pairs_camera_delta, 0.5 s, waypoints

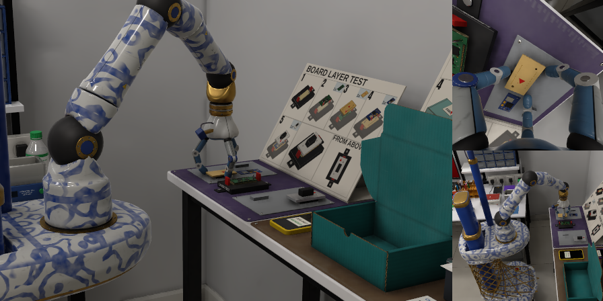R -14 52 1943, -1 97 25, -45 -23 86, 65, tips 0 -40 142, 35 20 143, -35 20 142. Camera 558, 1 -97 -25

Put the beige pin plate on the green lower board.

position x=+0 y=+4 z=+1 rotation rx=-0.2 ry=+0.1 rz=-0.5 grip=-1 thumb thumb_x=+0 thumb_y=+0 thumb_z=+0 index index_x=-1 index_y=-1 index_z=+0 middle middle_x=+0 middle_y=+0 middle_z=+0
